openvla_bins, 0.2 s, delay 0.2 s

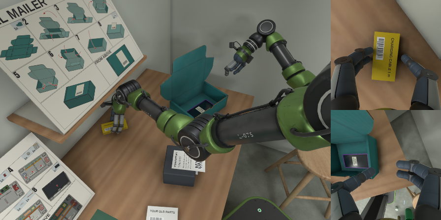R 307 -174 1042, -32 62 72, 72 -33 61, 42, tips 0 -30 129, 12 29 131, -12 29 131. L -230 64 970, -32 79 53, -34 -62 71, 66, tips 0 44 145, 12 -35 147, -12 -42 146. Camera 740, -1 -71 -70

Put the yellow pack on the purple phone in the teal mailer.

128 128 128 128 128 128 84 128 128 128 128 128 128 128 128 128 128 128 128 128 128 128 121 128 128 128 128 130 128 128 128 128
